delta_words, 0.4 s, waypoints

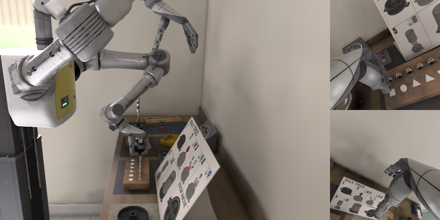R 32 110 1001, 0 100 0, 100 0 -6, 104, tips 9 -10 133, 25 112 135, 7 113 135, -11 113 131. L -96 611 1225, 12 99 -9, -98 11 -16, 1, tips 18 -38 122, 19 -63 124, 7 -47 76, -11 -43 68. Base. Camera 1468, 1 31 95, 100 -2 0

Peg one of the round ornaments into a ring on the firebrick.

R right 0t500500500 L right 7 up 35 away 35 ccw 8 open 11t499507500i499492500m500500504r500500502 B500500500
